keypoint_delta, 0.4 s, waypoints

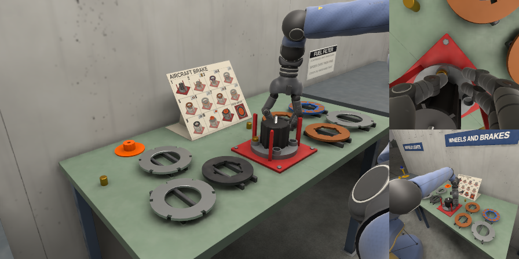R 289 440 1006, -9 100 -4, 99 8 -9, 24, tips 0 -23 176, 15 23 178, -15 24 178. Base. Camera 513, -2 41 91, 100 4 0

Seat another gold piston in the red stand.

R482493498507502496516498511t500499500i500500500m500500500
